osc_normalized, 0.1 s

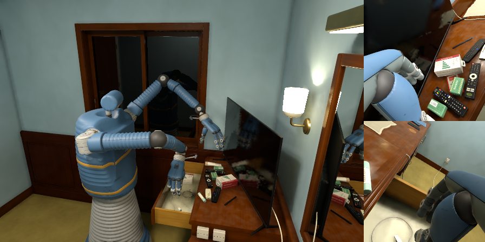R 553 -26 176, 0 -1 -100, -10 -99 1, 30, tips 27 47 198, 42 103 200, 11 103 199, -18 65 106. L 739 360 404, 0 0 -100, -88 47 0, 154, tips 26 17 196, 37 -167 198, 7 -168 200, -22 -169 194. Camera 879 -1448 1195, -20 93 -31, 98 21 1

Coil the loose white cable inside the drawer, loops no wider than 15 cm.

[-0.005, -0.003, 0.002, -0.004, 0.003, -0.321, 0.61, 0.000, 0.000, 0.000, 0.000, 0.000, 0.000, 0.000, 0.000, 0.000, 0.000, 0.000, 0.000, 0.000, 0.000, 0.000, 0.000, 0.000, 0.000, -1.00, 0.000, 0.000, 0.000, 0.000, 0.000, 0.000, 0.000, 0.000, 0.000, 0.000, 0.000, 0.000]
